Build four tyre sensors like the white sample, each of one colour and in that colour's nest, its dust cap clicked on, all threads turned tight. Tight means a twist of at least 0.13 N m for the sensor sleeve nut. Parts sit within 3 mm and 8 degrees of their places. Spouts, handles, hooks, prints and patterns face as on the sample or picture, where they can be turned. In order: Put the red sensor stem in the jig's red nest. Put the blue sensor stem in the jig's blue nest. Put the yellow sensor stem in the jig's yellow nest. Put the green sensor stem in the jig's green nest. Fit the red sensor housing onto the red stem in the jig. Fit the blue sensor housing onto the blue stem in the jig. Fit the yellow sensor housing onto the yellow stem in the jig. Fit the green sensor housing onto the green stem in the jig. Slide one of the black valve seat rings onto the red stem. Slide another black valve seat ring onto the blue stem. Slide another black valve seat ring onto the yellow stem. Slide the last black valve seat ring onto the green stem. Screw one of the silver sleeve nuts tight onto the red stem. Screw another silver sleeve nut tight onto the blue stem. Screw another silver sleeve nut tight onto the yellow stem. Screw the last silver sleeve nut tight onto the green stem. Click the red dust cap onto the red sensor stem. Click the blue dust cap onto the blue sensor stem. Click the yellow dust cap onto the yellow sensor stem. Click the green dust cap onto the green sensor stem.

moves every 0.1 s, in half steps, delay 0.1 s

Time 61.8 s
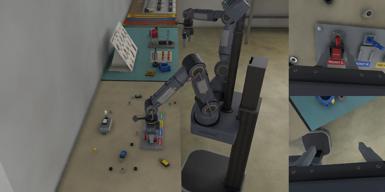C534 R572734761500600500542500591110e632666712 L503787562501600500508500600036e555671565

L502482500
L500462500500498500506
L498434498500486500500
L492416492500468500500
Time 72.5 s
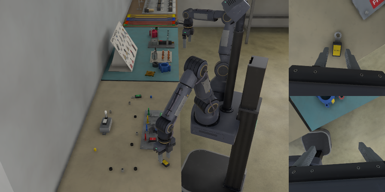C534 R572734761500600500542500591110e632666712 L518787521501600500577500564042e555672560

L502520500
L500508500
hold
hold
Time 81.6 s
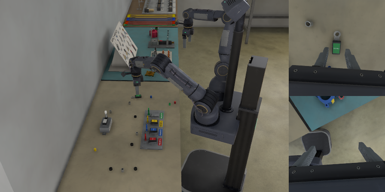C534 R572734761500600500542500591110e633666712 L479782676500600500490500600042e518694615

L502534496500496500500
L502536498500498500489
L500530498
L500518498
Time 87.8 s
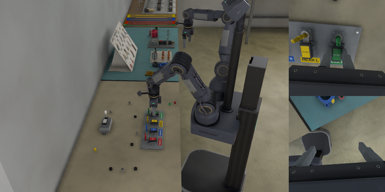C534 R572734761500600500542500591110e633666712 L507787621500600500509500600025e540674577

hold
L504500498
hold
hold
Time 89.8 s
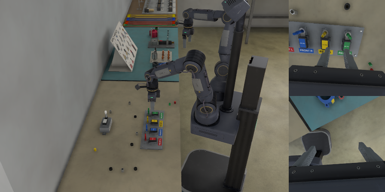C534 R572734761500600500542500591110e632666712 L503768606500600500509500600032e558668569

L473504383
L471506381
L471506379
L471506383
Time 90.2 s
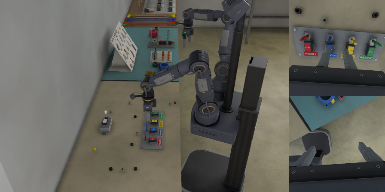C534 R572734761500600500542500591110e632666712 L498769585501600501509499600032e561668568

L473506381
L473506383
L473508383
L471512383
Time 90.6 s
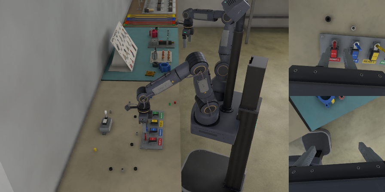C534 R572734761500600500542500591110e632666712 L492770561501600501509499600032e558669566

L474520385
L474524387
L474526387
L474528389e456544458
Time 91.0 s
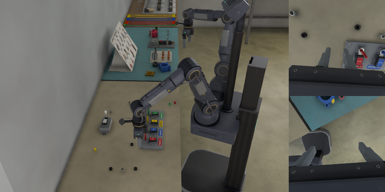C534 R572734761500600500542500591110e632666712 L486775537501600501509499600032e549674561

L476530393
L478530401
L484526427
L490522457
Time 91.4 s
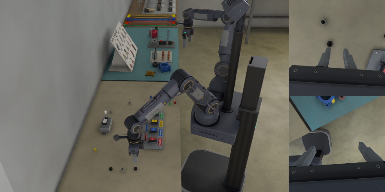C534 R572734761500600500542500591110e632666712 L481781516501600501509499600032e540684553

L497512482
hold
hold
L502496502500498500500
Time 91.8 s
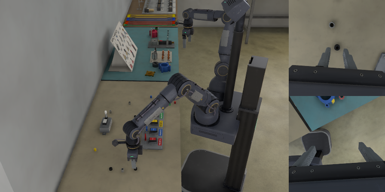C534 R572734761500600500542500591110e632666712 L480784512500600500509500600032e537688550

hold
L502504500
L504514500
L506526500
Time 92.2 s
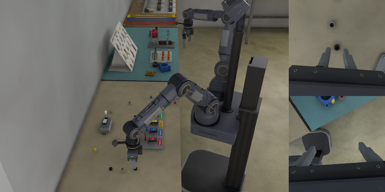C534 R572734761500600500542500591110e632666712 L480784512501600500508499600032e537688550

L506534500
L506532500500500500491
L504522500
L502512500
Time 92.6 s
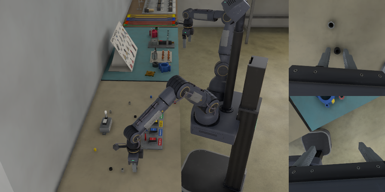C534 R572734761500600500542500591110e632666712 L480791512501600500508499600031e536690549

hold
hold
L502496502500500502490
hold
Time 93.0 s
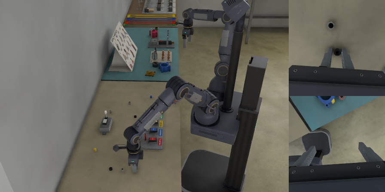C534 R572734761500600500542500591110e632666712 L480792512501600500508500600017e535691548

L504498500
hold
hold
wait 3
L502498504
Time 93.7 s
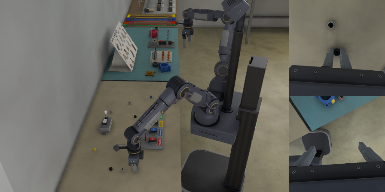C534 R572734761500600500542500591110e632666712 L480792512500600501508499600016e535691548

hold
hold
hold
L504482504
L507468514
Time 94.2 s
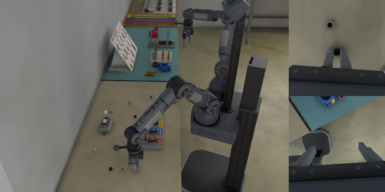C534 R572734761500600500542500591110e632666712 L480792513500600501508499600016e535691549

L512454539
L520450565
L523450585
L525454591
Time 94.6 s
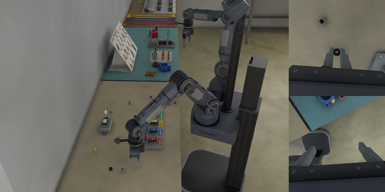C534 R572734761500600500542500591110e632666712 L483783522500600500508500600016e542681555

L527458595
L527458595
L527460595
L527464593
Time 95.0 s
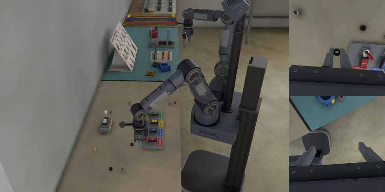C534 R572734761500600500542500591110e632666712 L488774542500600500508500600016e552672563

L525480591
L523498581
L517512559
L512514535
